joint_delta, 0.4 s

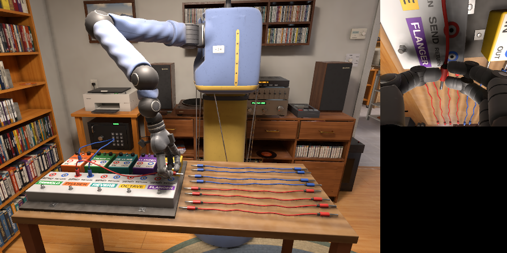R joints 96 38 -122 92 -50 12 -29, 807 -212 93, 2 26 -96, -99 10 1, 7, tips 0 -15 158, 15 15 158, -15 13 160. Torso joints 815. Base. Camera 1541 -41 537, -94 -13 -33, -13 99 -1

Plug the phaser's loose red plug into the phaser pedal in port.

R522575552542468519720493t500511494i500494498m500488493 B500500500
